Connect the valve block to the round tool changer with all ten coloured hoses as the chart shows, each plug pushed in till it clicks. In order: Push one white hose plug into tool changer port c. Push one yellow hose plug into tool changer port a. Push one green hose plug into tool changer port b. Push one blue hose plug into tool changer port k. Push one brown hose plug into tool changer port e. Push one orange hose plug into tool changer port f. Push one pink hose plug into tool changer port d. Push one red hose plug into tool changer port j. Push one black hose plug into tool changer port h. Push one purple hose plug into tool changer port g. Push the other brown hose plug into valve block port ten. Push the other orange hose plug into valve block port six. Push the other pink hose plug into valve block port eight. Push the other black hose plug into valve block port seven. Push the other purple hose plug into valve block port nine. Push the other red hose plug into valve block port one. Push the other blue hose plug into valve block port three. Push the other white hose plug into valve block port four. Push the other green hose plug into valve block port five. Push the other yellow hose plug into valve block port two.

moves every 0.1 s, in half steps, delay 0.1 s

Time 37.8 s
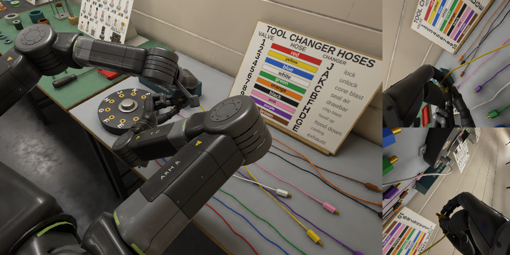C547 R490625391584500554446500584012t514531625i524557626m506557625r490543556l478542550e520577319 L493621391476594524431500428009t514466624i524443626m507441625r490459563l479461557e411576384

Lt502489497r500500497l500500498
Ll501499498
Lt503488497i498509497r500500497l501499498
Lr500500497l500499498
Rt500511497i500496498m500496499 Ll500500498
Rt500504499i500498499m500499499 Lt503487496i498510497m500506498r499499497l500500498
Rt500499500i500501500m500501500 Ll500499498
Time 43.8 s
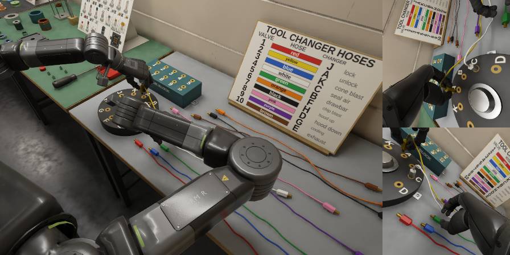C547 R478647375500600500563500578015t515532624i523562625m506562626r490540566l478539559e529597313 L454639431497594535400499493006t515465624i525444626m506443625r490457556l478459551e355595402

hold
hold
hold
R501498497
R503498497 L501498497
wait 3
L499500498497500499500
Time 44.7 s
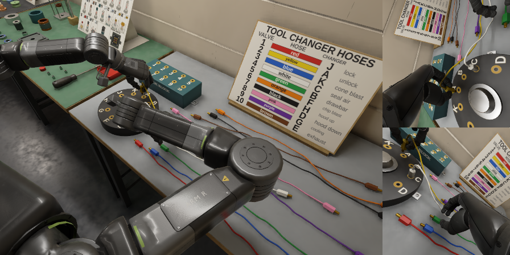C547 R479647375500600500563500578015t515532624i523562625m506562626r490540566l478539559e530597312 L455639431497594535400499493006t515465624i525444626m506443625r490457556l478459551e355595402

L497500499496500495500
L496504500494500490500
L496506500490500485500
L496508500490500485500
L496506501490500487500
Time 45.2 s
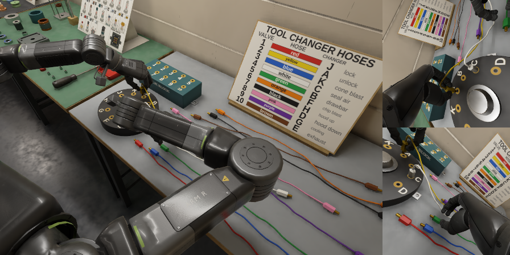C547 R479647375500600500563500578015t515532624i523562625m506562626r490540566l478539559e530597312 L454641431506596528401508493006t515465624i525444626m506443625r490457556l478459551e351598401

L499506498494500490500
L500506500
L500506500
L501508502
L502508499
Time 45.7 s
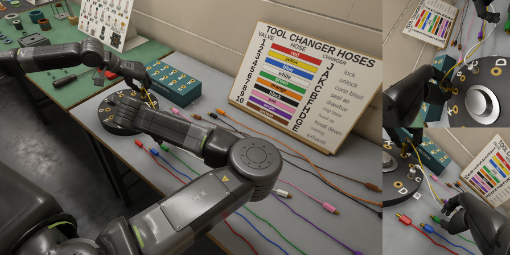C547 R479647375500600500563500578015t515532624i523562625m506562626r490540566l478539559e530597312 L454643431509596526401512492006t515465624i525444626m506443625r490457556l478459551e350601401

L501508497
L499506496
hold
hold
hold
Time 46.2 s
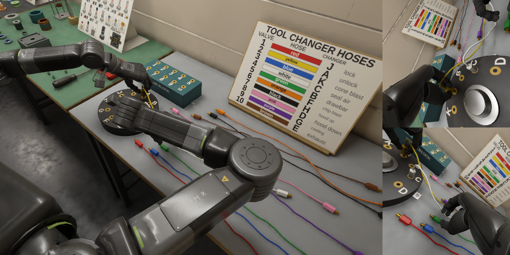C547 R479647375500600500563500578015t515532624i523562625m506562626r490540566l478539559e530597312 L454644431509596526401512492006t515465624i525444626m506443625r490457556l478459551e350601401

R499506498 L499506498
R499516498 L499510498
R499530498498502501500 L499516498
R499538498498504501500 L499518498
R497538499500504500500 L497522499
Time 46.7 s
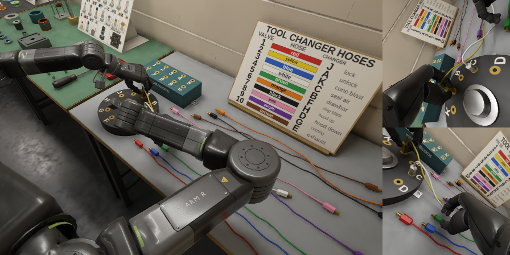C547 R479654375500600499564501576015t515532624i523562625m506562626r490540566l478539559e529600313 L455645431510596526401512493006t514465624i525445626m506443625r490457556l478459551e350602401

R499532498 L497526499
R500522500 L497528499
R502516499t500497501i500503500m500503500 L499526498
R499510498t500491501i500509500m500509500
Rt500488500i500512500m500512500
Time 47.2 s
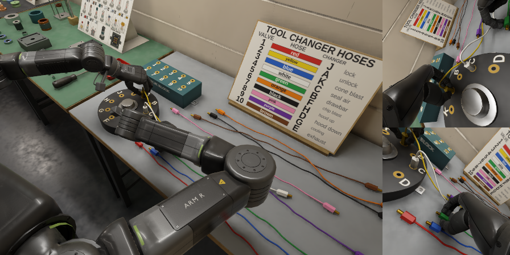C547 R478659375500600500565500576025t515527625i523567625m506567626r490540566l478539559e529604313 L454647431510596527401513492005t513464623i525445626m506443624r490457556l478459551e350603401

Ri500510500m500510500
Rt500492500i500505500m500505500
Rt500497500
hold
R503502501 L499518498
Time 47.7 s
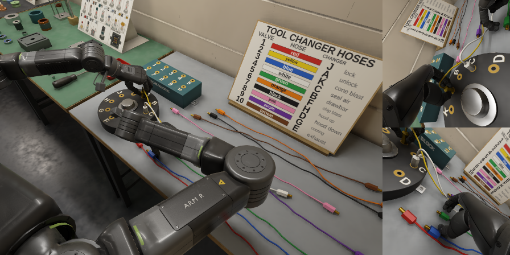C547 R478659374500600500565500576041t515519624i523575625m506575626r490540566l478539559e529604313 L454647431510596527401513492005t513464623i525445626m506443624r490457556l478459551e350603401

R503504501 L499514498
L499508498
Rt501501500 L499506498
L499506498
Rt501502500m500501500
L499506498
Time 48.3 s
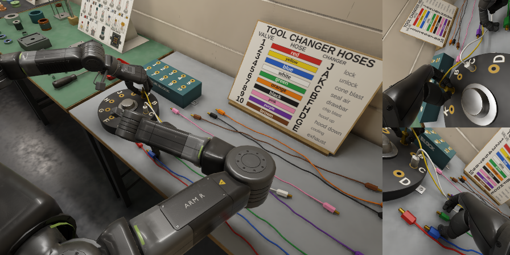C547 R478659375500600500565500576041t515518624i524574625m506574625r490540566l478539559e529604313 L454646431510596526401512492006t514464623i525445626m506442625r490457556l478459551e350603401

hold
Ri501501500
Rt501503500
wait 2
Rt501506500i500495500m500496500 L499498498e500490500
L499490498
Rm500495500 L499488498
Rt500506500i499495500m500495500
Rm500495500
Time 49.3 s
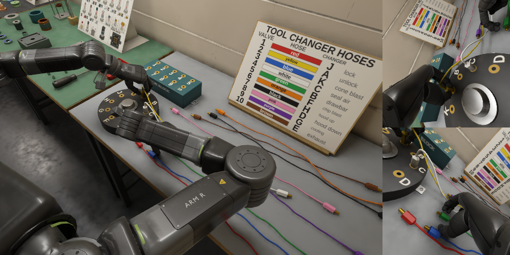C547 R478659375500600500565501576033t514520625i524568625m506568625r490540566l478539559e529604313 L454646431509596526401511492006t514464624i525444626m506442625r490457556l478459551e350601401

Ri500495500m500495500
Rt501507499i500495500m500495500
Rt501508499i500495500m500495500
Ri500495500m500495500
Rt500506500i500495500m500495500
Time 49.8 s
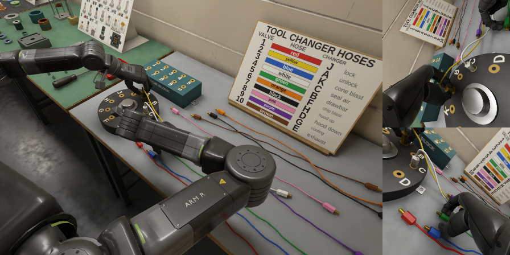C547 R479659375500600500565500576019t515527624i524561625m506560625r490540566l478539559e529604313 L454646432509596526401511492006t515465624i525444626m506443625r490457556l478459551e350601401

Rt500505500i500495500m500495500
Rt500504500i500494500m500495500
Rt500501500i500494500m500499500
Rt500504499i499497499m500498499
Rt501511497i499495497m500496497r500500498l500500498
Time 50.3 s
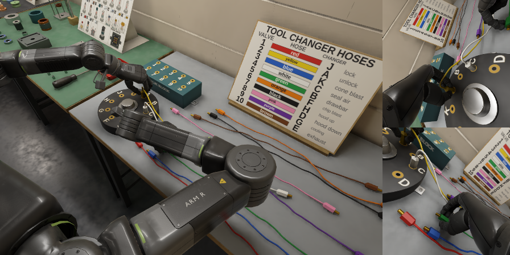C547 R479659375500600501565500576014t515528625i524557626m506557625r490540566l478539559e529604313 L454646432509596526401511492006t515465624i525444626m506443625r490457556l478459551e350601401

Rt501518495i498493496m499493496r500500497l501500497
Rt502518494i498492496m499492496
Ri498492497r500500497l501501497
Rr500500497
R501498497t501515496i499494498m500494498l501501498 L500494496t501486496i497508497m500506497r500500501
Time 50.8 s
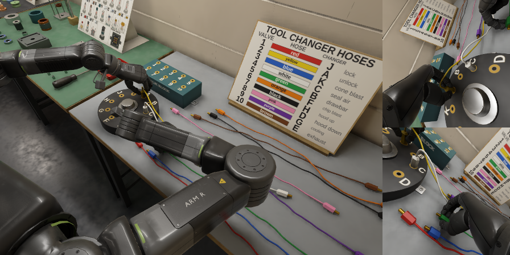C547 R478659375500600500565500576012t515530624i523557625m506556624r490540561l479540555e529604313 L454646432509596526401511492006t515465624i525444626m506443625r490457556l478459551e350601401

R500488496t501513496m500495498r500500497l500500498 L500498496t501495498i498501498m500500498r500502503l500501501
R501470497t501512497i499495498l500500498 L500500496t500505500i500492500m500493500r500501505l501502505
R499450498i500495499m500495498r500501497l500500498e501468502 Lt500509500i499491499m500491500r500502506l501502508
R500440500500498494500t501511497l500501498 Lt500510501i499490500m501491501r500501504
R501444504498490484500 Lt500506501i499494500r500500502
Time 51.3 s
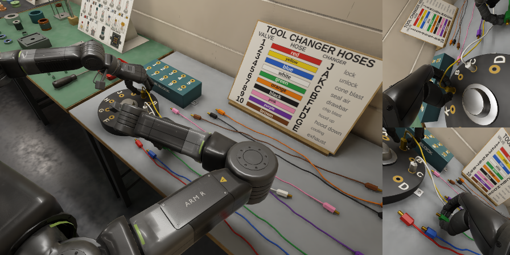C547 R479650375503600500564498577013t515529624i524557625m506556625r490541557l479540552e529599313 L454646431509596526401512492025t515473624i524434625m506433625r490459563l479461559e350601401

R501456508498484473500i499496498m500496498r499501499 L499502498t500502500m500499500r500500502
R502470510497480467500t501510497l500501499 Lr500500502l500500501
R502480510499478464500t501510498i499496499r500501499 L499494498t500499500i500501500r500500502
R502482510499478464500 L499482498r500500502
R504482509499478464500r500502499 L499464498
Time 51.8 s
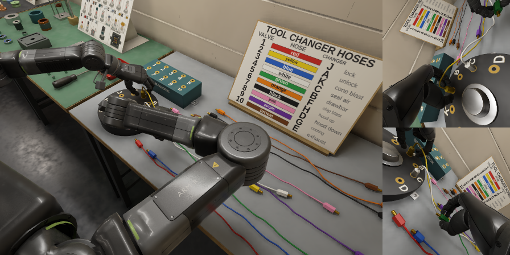C547 R480643378530595501547484587013t515529624i524557626m506557625r490542556l478542551e524591319 L454644431509596526401512492026t515474624i524433625m506433625r490459566l479461560e350601401

R504482509499480466500 L501444497
R504484509499480464500e481466516 L507428491500496500500
R503484507497480467500 L519424482501490502500
R503484507497478465500 L537428468500480506500
R505484507499478466500 L555434454501470508500
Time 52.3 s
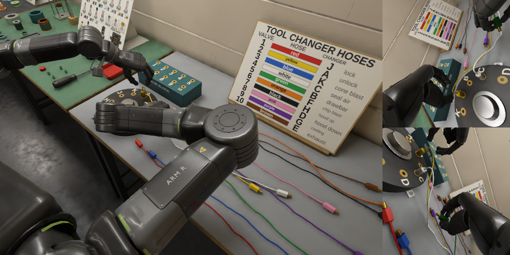C547 R482639381557582506525476594013t515529624i524557626m506557625r490543556l478542551e519584323 L459628428505596526402509483026t515474624i524433625m506433625r490459566l479461560e354593401

R506484509499478466500 L568438445503462507500e588440499
R507484508499480466500 L571440441503460507500e598432491
R505486507497480465500 L569440442504460509500e607438483
R505484507499478464500 L569440442504460509500e616440473
R503486507499478464500 L569440442503460507500e616444462
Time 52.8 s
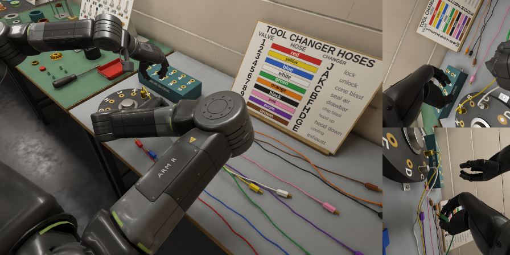C547 R485635384576562518500473596013t515529624i524557626m506557625r490543556l478542551e515578325 L475614414489595528412504452026t515474624i524433625m506433625r490459566l479461560e378578399

R506486509499478466500 L569440442503460507500e619440448
R506484509497480467500 L568444438501462508500
R507486508497480467500 L569454429501464508500
R505484507499478464500e483468500 L562470424502472506500
R505486507499478464500 L549494422
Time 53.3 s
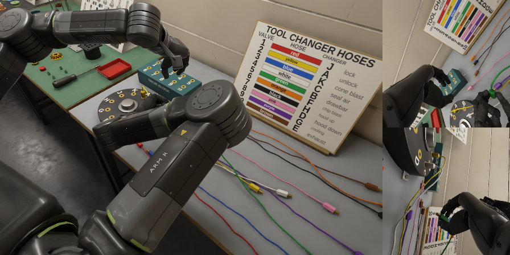C547 R487632386586541530478478595013t515529624i524557626m506557625r490543556l478542551e512573326 L490604400476594524429500430026t515474624i524433625m506433625r490459566l479461560e406567384

R505484507499478464500 L530510434503496501500
R506486509497480465500e504496494 L514514454
R506486510497480465500e513502490 L507508474500500500500
R508488510497478467500e514504488
R507488508498480468500e516504487
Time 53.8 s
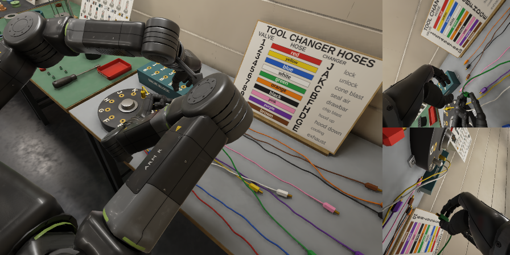C547 R489627390587513547454492588013t515529624i524557626m506557625r490543556l478542551e512570324 L495606389475594524430500428026t515474624i524433625m506433625r490459566l479461560e412567379

R507486506499482470500e520510486
R502490506499486477500e521512487
R503492503500490483500e522510485
R501496502499494492500e515508490
hold
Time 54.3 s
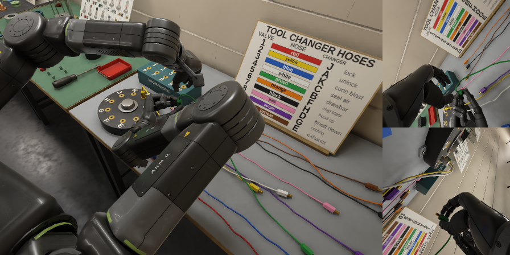C547 R490625391584501554446500584013t515529624i524557626m506557625r490543556l478542551e517572321 L495606390475594524430499428026t515474624i524433625m506433625r490459566l479461560e412568379

hold
R495500498499500498500
hold
hold
hold
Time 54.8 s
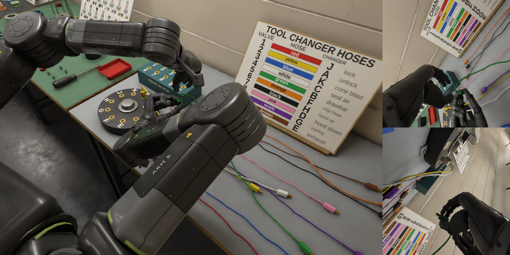C547 R490625391584500555445501584013t515529624i524557626m506557625r490543556l478542551e517572321 L495606389475594524430500428026t515474624i524433625m506433625r490459566l479461560e412567379

hold
hold
R496498500 L496496500
hold
R496498500 L496498500
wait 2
L497506499
L496518500
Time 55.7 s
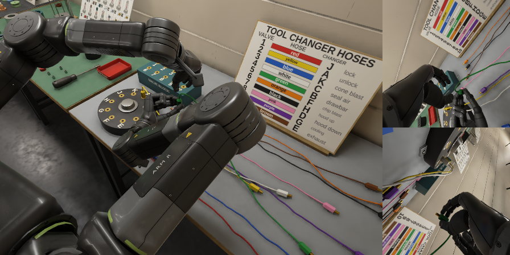C547 R490625391584500555445501584013t515529624i524557626m506557625r490543556l478542551e517572321 L494606390475594524430500428026t515474624i524433625m506433625r490459566l479461560e412567379

L496534500
L494542500
L492542501
L491534504
L491530504
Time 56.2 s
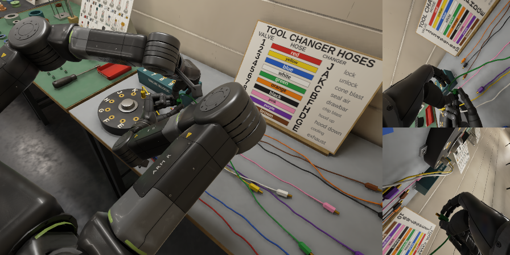C547 R490625391584500555445501584013t515529624i524557626m506557625r490543556l478542551e517572321 L494615390475594524430500428026t515474624i524433625m506433625r490459566l479461560e411572382

Ri499497498m499497499 L490526506
L491522506
L493518505
L494510502
L496502500
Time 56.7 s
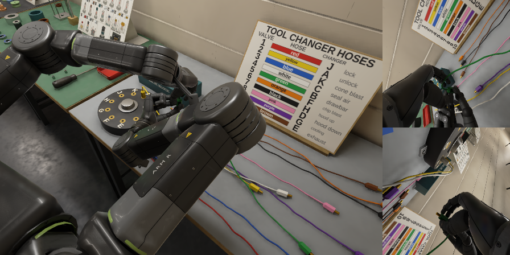C547 R490625391584500555445501584013t515530624i524558625m506557625r490543556l478542551e517572321 L492621391475594524430500428026t515474624i524433625m506433625r490459566l479461560e410575384

hold
Lt500497500i500503500m500502500
Lt500495500i500505500m500504500
Lt500495500i500505500m500504500
Lt500495500i500505500m500504500
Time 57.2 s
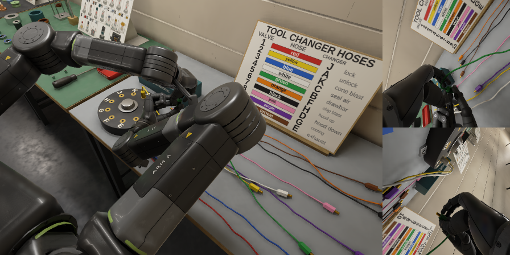C547 R490625391584500555445501584013t515530624i524558625m506557625r490543556l478542551e517572321 L492621391475594524430500428018t515469624i524437625m506436625r490459566l479461560e410575384

Lt500496500i500505500m500504500
Rt499510497 Lt500495500i500505500m500504500
Lt500501500i500506500m500505500
Lt500495498i500502499m500502499
Lt501488496i499504498m500504498r500500498l500500498
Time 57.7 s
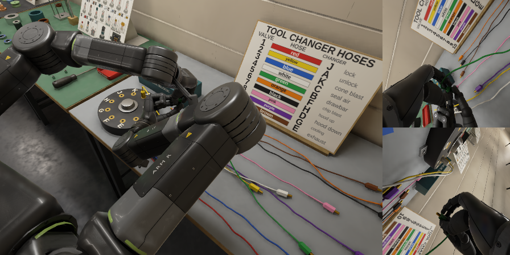C547 R490625391584500555445501584013t515530624i524558625m506557625r490543556l478542551e516572321 L492621391475594524430500428012t515468625i524442626m506440625r490459566l479461560e410575384

Lt502481494i498506497m500506497r500500497
Li498508497m500507497l501500497
Li498511496m499507497r500500497
Li498512496r500500497l501499497
Lt504486496
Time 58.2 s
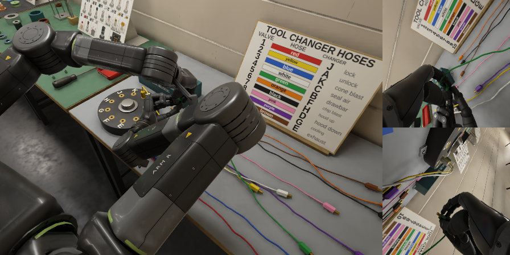C547 R490625391584500555445501584011t514531624i524558625m506556625r490543556l478542551e516572321 L492621391475594524430500428007t513463623i524441626m506441625r490459562l479461556e410575384

Rt501509498 Lt505486495r500500497l500500498
Lm500506497l500500498
Rt501504499i500498500m500499500 Lr500499497l500500498
Rt500500499i500499500m500500501
Rt500499500i500501500m500501500 Li497512495r500499498l500499498
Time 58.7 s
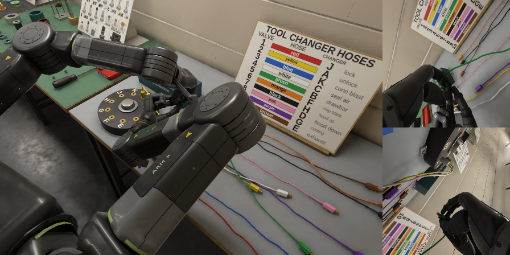C547 R489625391584500555445501584012t514530624i524558625m506556625r490543556l478542551e516572321 L492621391475594524430500428007t514463623i524440626m506441624r490459558l479460553e410575384

Rt500498500i500502500m500502500
Rt500498500i500503500m500504500
Rt500497500i500503500m500505501 Lr499499499l500499499
Rt500494500i500508500m500514501r500498504l500499503
Rt501496500m501516501r500499503
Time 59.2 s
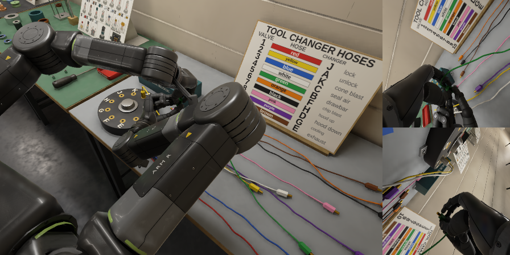C547 R490625391584500555445501584020t514526624i524563625m505559624r490543557l478541551e517572321 L492621392475594524430500428007t514463623i524440626m506442624r490458556l478458551e410575384

Rt501498500i500506500m501516501r500498507l501498506
Rm501505501r500500504l500499504
Rm500498501r500500504l500500503 Lt505489496i498512496m500502499r500499499
Rm500496500r500500502l500500502 Lt505491498i498511497m500501500
Rm500497500r500500502
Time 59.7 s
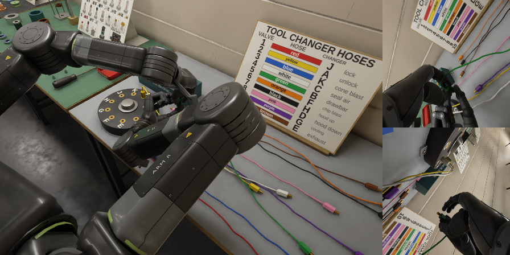C547 R490625391584500554446501584031t515524624i524569625m506571626r490542564l478540557e517572321 L492621391475594524430500428007t515464624i524441626m506443624r490457556l478458551e410575384

Lt504490497
Rm500499500r500499501l501500501
Rr500499501
R491498495 L497492499
R483500490e500518506 L497482499
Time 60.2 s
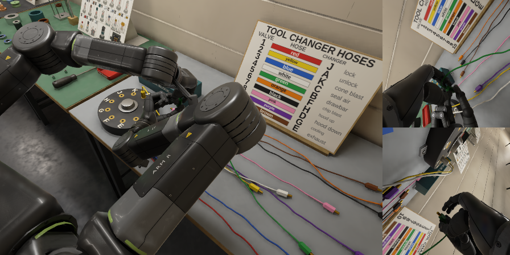C547 R489625391584500554446501584030t515524624i524569625m506569625r490541565l479540559e516572321 L492621391475594524430500428008t515465624i523441626m506443624r490457555l478458551e410575384

R470502480r500500501l500499501e504534509 L496470501t504488496
R458502471e496534517 L495460504499502498500i498511495e496478495
R458498465500504506500 L493466520500508500500
R470488467501508514500 L486480546500516500500i498512495
R491482471503514523500 L478500574500524500500t504487496
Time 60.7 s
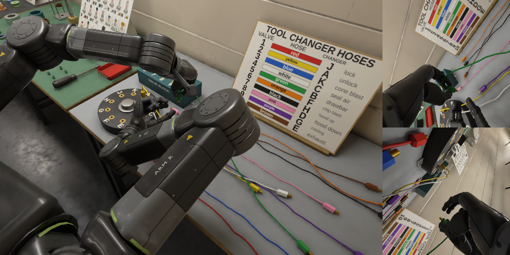C547 R482625384585504553447498585030t515524624i524569625m506569625r490540566l479539560e516578324 L491614395476594525427500432008t515464624i523441625m506443624r490457555l478458551e407571385

R510476477503520529500 L471512595500532500500
R523472478503522533500 L465516600501538502500t504485495i498513495m500502499
R527468476503522535500t501504499i499497499m500498499r500500499l500501499 L453518592501542502500
R527468476503522535500t500501500i500498500m500498500r500499500l500501500e529498469 L441518569501542502500e412524539
R525468477503522535500t500501500i500499500m500499500r499500500e526494468 L429516548501542502500
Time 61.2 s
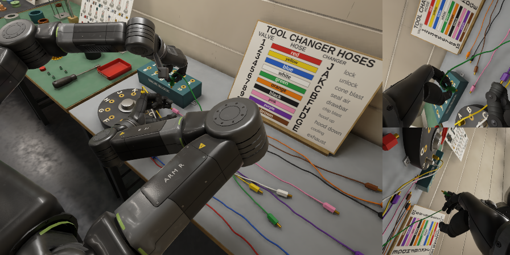C547 R488619378588530536468482593027t515526624i524567625m506568625r490540566l479539559e522579318 L481619419484593532408498461007t515464624i524441625m506443624r490457555l478458551e389578396

R525468477503522535500t500507499i500497499m500497499r500500498l500500499 L421516527499542503500
R527468476503522535500t500500501i500499500m500499500r500501500l500499500 L412518511498542501500
R530472477503522535500t500501500m500499500 L416532501498536501500
R530470479503522535500t501505499i500497500m500496499r500500499l501500499 L430544498501528502500
R528470478501522536500t500501500i500501500m500499500r500499500l501500500 L455558494499520503500t502484494i498510497m500505498
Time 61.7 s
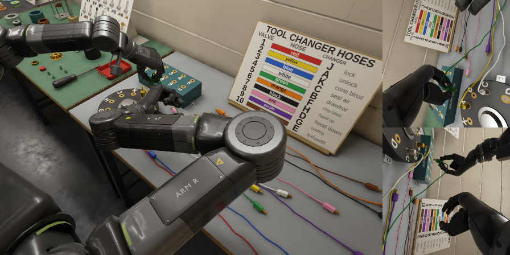C547 R494613372581555522492474596019t516531623i524565625m506564624r490541565l479539559e529579309 L462627422493593536401497490007t515464624i524441625m506443624r490457555l478458551e365585401

R528472478501522534500t500506499i500498499m500498499r500500499l500501499e516482465 L476568494e478524504
R522476478503524535500t499496501i500502500m500502501r500500501l500500501e508460467 L491564495e487534505
R510480483503524535500i500501501m500502501e500452472 L498548494t502487496i498510497m500504498
R493486488503522535500e493450481 L499526496t502490497i498508498m500503499
R480494493503522533500e483452496
